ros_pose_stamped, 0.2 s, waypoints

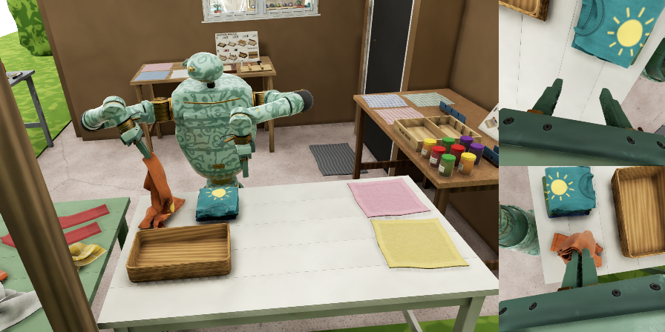R 471 -251 1088, 9 43 -90, 99 5 13, 4. L 516 116 1015, 1 0 -100, -100 -9 -1, 60. Base. Camera 1803 89 1736, -88 3 -48, 6 100 -5
right_pose: {position: {x: 0.4710, y: -0.2506, z: 1.0881}, orientation: {x: -0.660, y: -0.717, z: -0.195, w: 0.116}}
right_gripper: {position: 0.0037}
left_pose: {position: {x: 0.5161, y: 0.1161, z: 1.0148}, orientation: {x: -0.740, y: 0.673, z: -0.004, w: 0.003}}
left_gripper: {position: 0.0600}
base: {forward: 0.0000, left: 0.0000, turn_left: 0.000}

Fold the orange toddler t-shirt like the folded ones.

right_pose: {position: {x: 0.4710, y: -0.2507, z: 1.0882}, orientation: {x: -0.660, y: -0.716, z: -0.195, w: 0.116}}
right_gripper: {position: 0.0000}
left_pose: {position: {x: 0.5162, y: 0.1161, z: 1.0148}, orientation: {x: -0.740, y: 0.673, z: -0.004, w: 0.003}}
base: {forward: 0.0000, left: 0.0001, turn_left: 0.000}
